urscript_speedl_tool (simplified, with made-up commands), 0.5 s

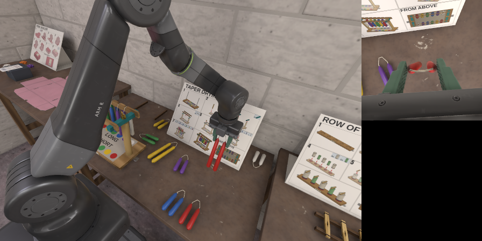R 201 467 489, 10 99 14, 82 0 -58, 47. Base. Camera 649, 5 61 79, 100 -8 0

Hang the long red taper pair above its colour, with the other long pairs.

speedl(in_tool([-0.018, -0.214, -0.165, 0.10, 0.05, -0.54]), a=5)
rq_move(152)
set_base([0.000, 0.000, 0.000])
